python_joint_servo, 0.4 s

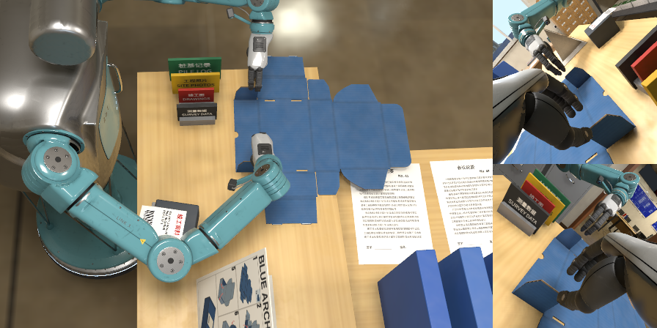R joints 70 35 -63 85 103 -64 -53, 518 -79 103, 0 20 -98, 1 98 20, 28, tips 15 25 124, 21 68 125, 4 68 125. L joints 52 32 -31 87 90 -86 -58, 510 150 104, 0 -21 -98, 0 98 -21, 28, tips 15 -25 124, 21 -68 125, 4 -68 125. Torso joints 269. Base. Camera 400 -711 1453, 6 41 -91, 100 -1 6
right.servo_j([1.220, 0.607, -1.092, 1.488, 1.793, -1.125, -0.925])
right.gripper.move(0.028)
right.move_thumb(0.015, 0.025, 0.124)
right.move_index(0.021, 0.068, 0.125)
right.move_middle(0.004, 0.068, 0.125)
left.servo_j([0.914, 0.562, -0.541, 1.514, 1.573, -1.497, -1.014])
left.gripper.move(0.028)
left.move_thumb(0.015, -0.025, 0.124)
left.move_index(0.021, -0.068, 0.125)
left.move_middle(0.004, -0.068, 0.125)
torso.move(0.269)
base.move(0.000, 0.000, 0.000)

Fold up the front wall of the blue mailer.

right.servo_j([1.209, 0.629, -1.105, 1.558, 1.740, -1.056, -0.815])
right.move_index(0.021, 0.068, 0.126)
right.move_middle(0.004, 0.069, 0.125)
left.servo_j([0.936, 0.542, -0.560, 1.512, 1.512, -1.462, -0.925])
left.gripper.move(0.035)
left.move_thumb(0.015, -0.019, 0.124)
left.move_index(0.021, -0.074, 0.125)
left.move_middle(0.004, -0.074, 0.125)
